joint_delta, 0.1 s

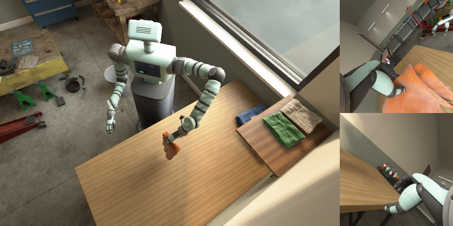R joints -1 6 -8 114 20 -39 18, 486 -163 98, 57 26 -78, 81 0 59, 42, tips 13 12 105, 18 67 105, 4 67 105. L joints 129 76 -148 102 5 20 93, 524 280 287, 15 -14 -98, -71 67 -21, 6, tips 12 -24 105, 18 -42 106, 5 -43 107. Torso joints 303. Base. Camera 896 349 1342, -47 -10 -88, -25 97 3

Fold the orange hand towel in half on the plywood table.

R500500500500500500500501t500500500i500500500m500500500 L500501501501500499499494t504471488i497521489m499512493 B500500500
